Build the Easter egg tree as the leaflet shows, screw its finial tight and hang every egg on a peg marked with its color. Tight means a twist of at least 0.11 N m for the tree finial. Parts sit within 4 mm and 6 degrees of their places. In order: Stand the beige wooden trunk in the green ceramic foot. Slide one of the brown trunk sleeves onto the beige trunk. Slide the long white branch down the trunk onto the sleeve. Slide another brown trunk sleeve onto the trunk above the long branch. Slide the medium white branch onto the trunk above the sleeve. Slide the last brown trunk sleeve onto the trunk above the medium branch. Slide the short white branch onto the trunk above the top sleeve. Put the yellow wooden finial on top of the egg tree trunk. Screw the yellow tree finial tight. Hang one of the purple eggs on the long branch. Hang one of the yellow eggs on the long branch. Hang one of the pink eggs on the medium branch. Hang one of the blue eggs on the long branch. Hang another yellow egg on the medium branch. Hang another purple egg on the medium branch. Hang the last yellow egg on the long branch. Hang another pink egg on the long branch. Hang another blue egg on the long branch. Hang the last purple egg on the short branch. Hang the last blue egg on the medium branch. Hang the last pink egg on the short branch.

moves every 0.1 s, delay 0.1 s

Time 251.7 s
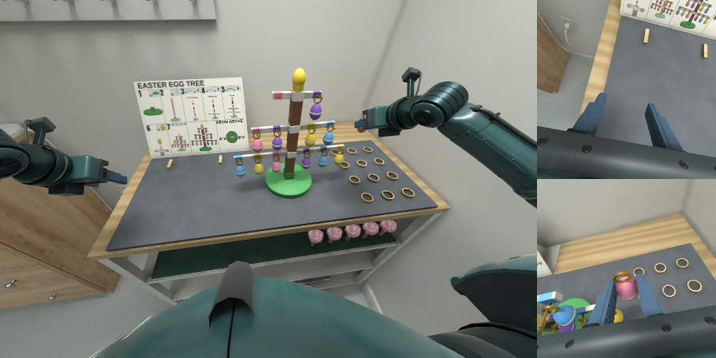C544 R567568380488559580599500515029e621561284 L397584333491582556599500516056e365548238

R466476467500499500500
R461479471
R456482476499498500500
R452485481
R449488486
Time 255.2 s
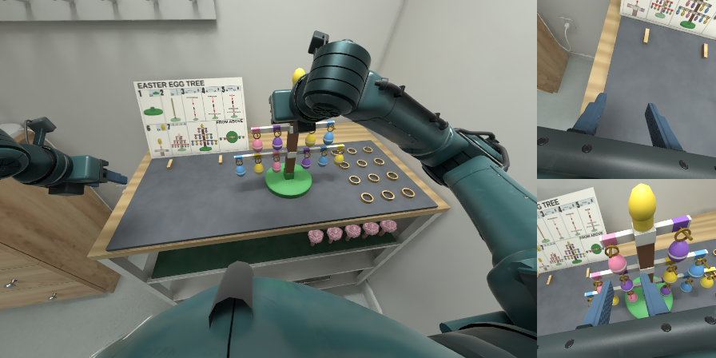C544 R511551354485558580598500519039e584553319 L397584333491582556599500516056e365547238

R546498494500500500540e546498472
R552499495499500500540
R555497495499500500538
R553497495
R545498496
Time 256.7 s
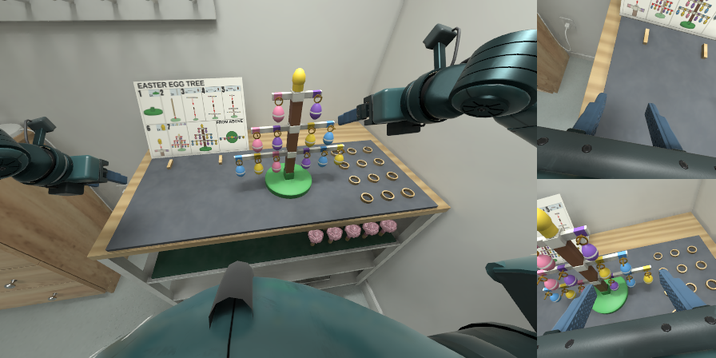C544 R550549350485559579598500519090e623548286 L397584333491582556599500516056e365548238

hold
hold
hold
hold
hold
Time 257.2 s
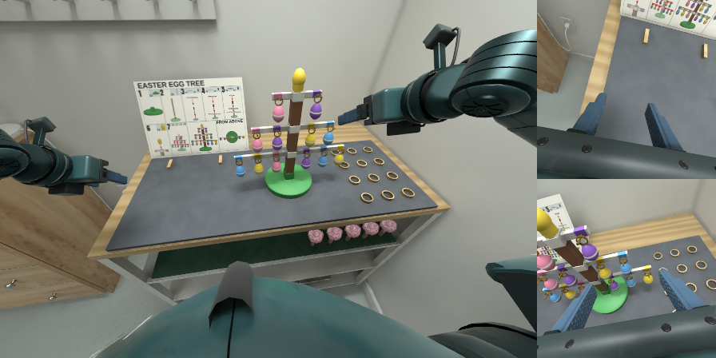C544 R550549350485559579598500519090e623548286 L397584333491582556599500516056e365548238

done
